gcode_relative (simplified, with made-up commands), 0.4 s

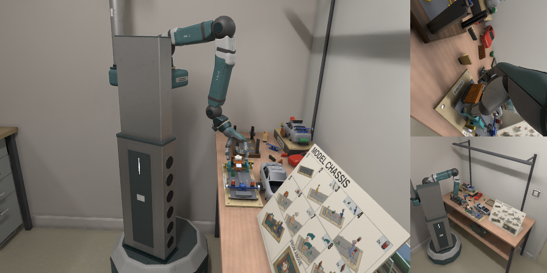R -7 -435 54, -43 -19 -88, 42 -91 -1, 42, tips 15 8 124, 15 86 125, 6 44 74. Base. Camera -1115 -800 539, 86 41 -32, 44 -90 3

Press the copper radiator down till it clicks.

G91 G1 X12.9 Y-2.5 Z33.4 A-0.8 B-1.8 C-0.5 S41.8
